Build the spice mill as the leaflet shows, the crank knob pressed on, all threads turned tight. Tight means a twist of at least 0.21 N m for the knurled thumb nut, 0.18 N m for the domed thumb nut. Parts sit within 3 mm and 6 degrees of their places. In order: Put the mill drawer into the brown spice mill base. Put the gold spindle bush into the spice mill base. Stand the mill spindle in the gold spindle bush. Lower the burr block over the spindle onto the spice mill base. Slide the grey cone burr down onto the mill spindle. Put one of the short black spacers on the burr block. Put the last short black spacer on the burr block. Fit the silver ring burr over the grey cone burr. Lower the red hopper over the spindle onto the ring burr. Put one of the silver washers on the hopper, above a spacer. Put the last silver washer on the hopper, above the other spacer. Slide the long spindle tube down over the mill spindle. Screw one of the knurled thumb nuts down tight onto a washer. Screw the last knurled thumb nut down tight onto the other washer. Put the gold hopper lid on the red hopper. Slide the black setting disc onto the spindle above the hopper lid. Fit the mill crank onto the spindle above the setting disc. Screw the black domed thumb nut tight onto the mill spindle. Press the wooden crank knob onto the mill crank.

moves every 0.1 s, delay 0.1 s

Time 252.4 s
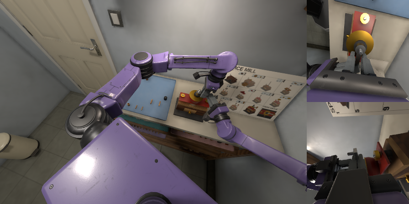C558 R581619338485499599499600500007e620574221 L572620338500600500528500596021e489571341 E540558

L499465500e500481499
R500500500 L492462503500495500500e493481502
L481468508500488500500
L464484516500479500503
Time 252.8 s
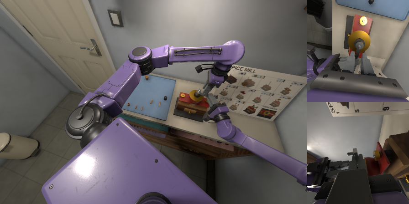C558 R581619338485499599500600500007e620574221 L571609339500600500525500597021e488566341 E540558

L449502523499470500500e448495518
L437515528499462500508e437501518
L431523530499458500500e431504514
L430525530500457501506e430504508
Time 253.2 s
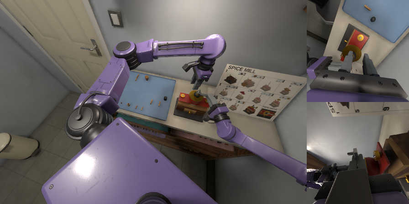C558 R581620338485499599500600500007e620574221 L554609346501600500489500599032e473563346 E540558

L430525530500457501500e431507503
L436527527499461501500
L446531523499467501500
L461537516500477500500
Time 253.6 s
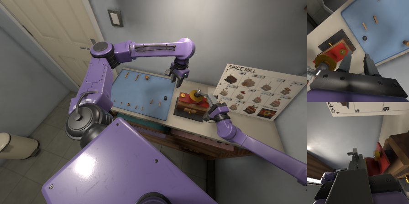C558 R581619338485500599500600500007e620574220 L531618356501600500444500583038e450565348 E540558

R500500500 L478541509500486500500
Re500499500 L491545504e493518499
L498546501e501520500
L499546501
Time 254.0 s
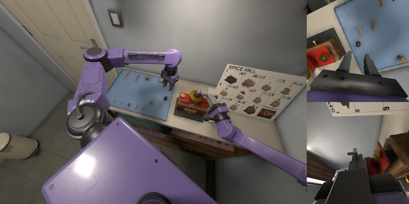C558 R581619338485500599500600500007e620574221 L523632359500600500431500572038e440569346 E540558

L499545500
L499539500
L500529499
L500518500
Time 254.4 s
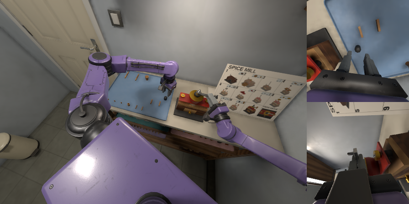C558 R581619338485500599500600500007e620574221 L523647359500600500431500572038e442575346 E540558

L500509500
hold
hold
hold
L500506500
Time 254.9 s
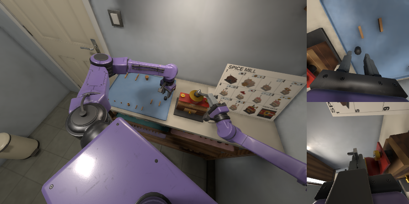C558 R581619338485500599500600500007e620574221 L523650359500600500431500572038e442576347 E540558

L500513500
L499523499e505511500
L499528499e504514499
L499526499
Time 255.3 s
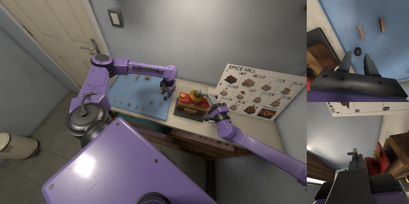C558 R581619338485500599500600500007e620574221 L523654360500600500431500572038e443578347 E540558

L500518499500500500500
L500509500
L500503499500500500462
hold
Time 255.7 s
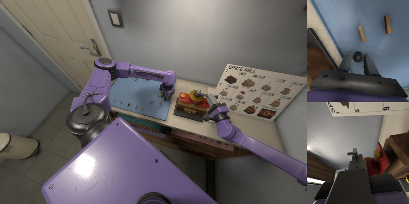C558 R581619338485500599500600500007e620574221 L523661359500600500431500572038e444581346 E540558

hold
hold
L500499500
L500494500
L500486500
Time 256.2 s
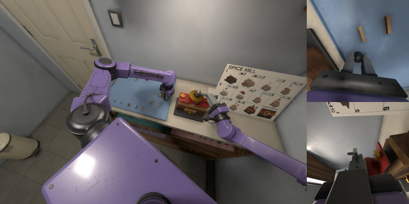C558 R581619338485500599500600500007e620574221 L523661359500600500431500572025e444581346 E540558

L500472500
L501460499500499500500
L507451497500495500500e501482502
L516448493500489501500e509482503
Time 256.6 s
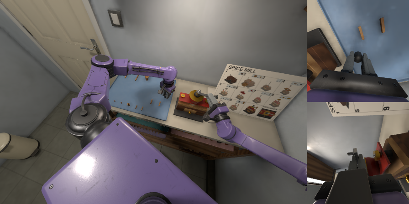C558 R581619338485500599500600500007e620574221 L523652359501600500431500572025e442578346 E540558

L528447488500481501500e522480505
L538447483500474500500e531476504
L544448480500469500500e540474503
L547448479500467500500
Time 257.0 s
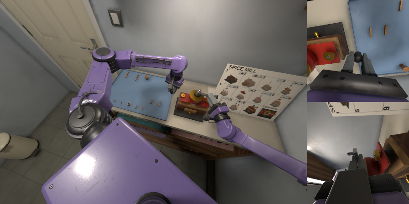C558 R581619338485500599500600500007e620574220 L535631354500600500413500550025e451568348 E540558

L548448478500466500500
L549447478500465500500
L549447478500465500500e547463487
L548449478500466499500e546467484
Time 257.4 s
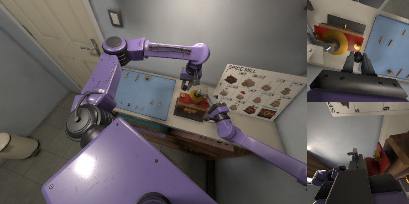C558 R581619338485500599500600500007e620574221 L549615348500600500401500517025e464559347 E540558

L542459480500470499500e541473483
L535472484500475499500e534480484
L523490490500483500500
L513504494500490500500
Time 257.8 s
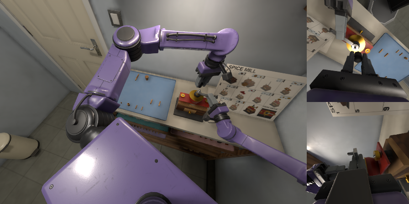C558 R581619338485500599500600500007e620574221 L563602341500600500402500482025e478549342 E540558

L505512498
L501513499
L500509500
L500505500
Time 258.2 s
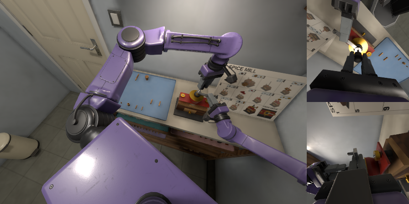C558 R581619338485500599500600500007e620574220 L566605340500600500403500476025e482549340 E540558

L500503500
hold
hold
hold
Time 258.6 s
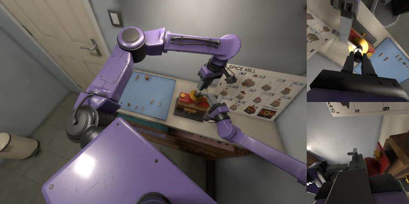C558 R581619338485500599500600500007e620574221 L566607340500600500403500476025e482549340 E540558

L499501500
L499502500
L499506500500500499500
L499509500
L499512500
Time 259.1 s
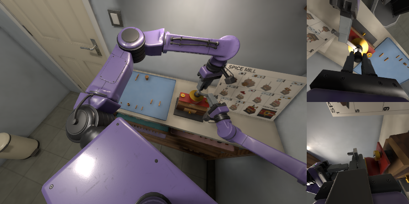C558 R581619338485500599500600500007e620574221 L565608340500600500403500476025e482550341 E540558

L500513500e500509503
L500511500
L500508500500504500500
L500504500500525500500
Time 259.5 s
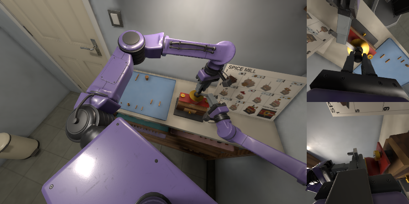C558 R581619338485500599500600500007e620574221 L565612340501600500403500477025e481553341 E540558

L500501500500549500500e501515503
L500501500500566500500e501521504
L500501500500573500500e500526505
L500501500500575500500
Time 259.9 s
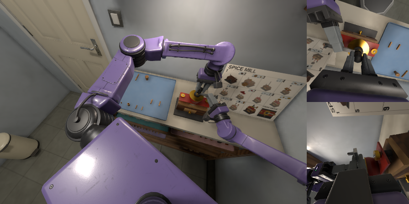C558 R581619338485500599500600500007e620574221 L565612340500600500405500531025e481556342 E540558

L500501500500576500500e501524503
L500501499500576500500
L500501500500575500500e502523501
Re501501498 L500501500500575500500e505522500
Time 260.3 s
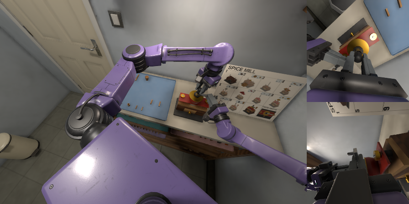C558 R581620338485500599500600500007e620574221 L565613340500600500465500594025e482565343 E540558

L500501500500575500500
L500501500500576500500e505523498
L500501500500576500500
L500501500500576501500e506524496
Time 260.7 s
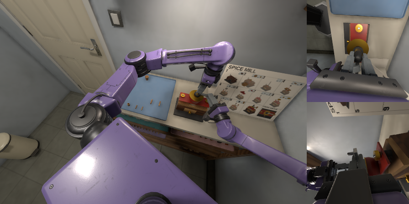C558 R581619338485500599500600500007e620574221 L565613340500600500551500586025e483571343 E540558

L499501499500576500500
L500501499500576500500e505524495
L500501500500575500500
L500501500500575500500e504511497
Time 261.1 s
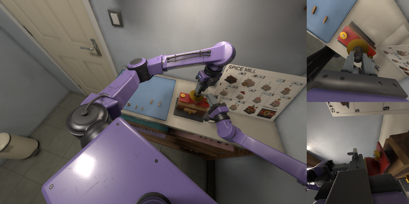C558 R581619338485500599500600500007e620574221 L565613340500600500599500514025e484579342 E540558

L500501500500575500500e501504499
L500501500500576500500e498502500
L500501500500576500500e499501500
L500501500500576500500e499501500
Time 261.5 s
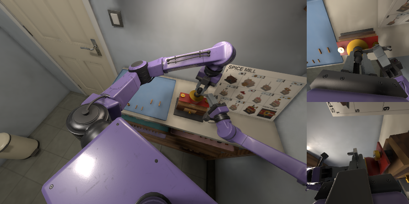C558 R581619338485500599500600500007e620574221 L565613340500600500574500432025e485582341 E540558

L500501500500575500500e499501500
L500501500500575500500
L500501500500572500500e499502500
L500501500500551500500
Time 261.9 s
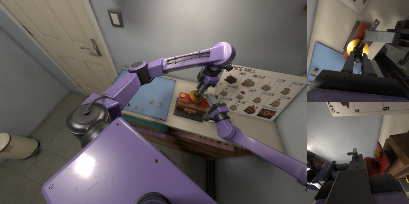C558 R581619338485500599500600500007e620574221 L565613340500600500494500400025e485582341 E540558

L500501500500527500500
hold
hold
hold
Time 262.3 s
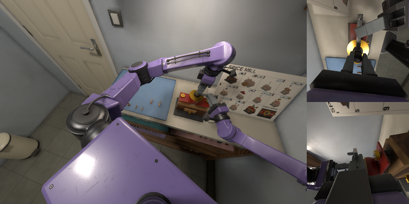C558 R581619338485500599500600500007e620574221 L565613340500600500460500408025e485582341 E540558

L500501500500477500513
L500500500500454500500e495485504
L500499500500435500500
L500499500500431500500e496479504
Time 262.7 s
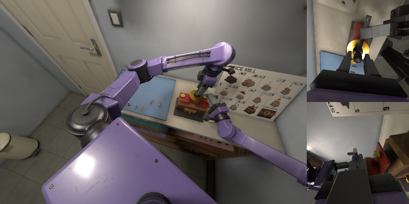C558 R581619338485500599500600500007e620574220 L565613340500600500490500400038e484580342 E540558

L499499500500430500500
L499500500500430500500e496481503
L500499500500429500500
L500500500500429500500e497483501
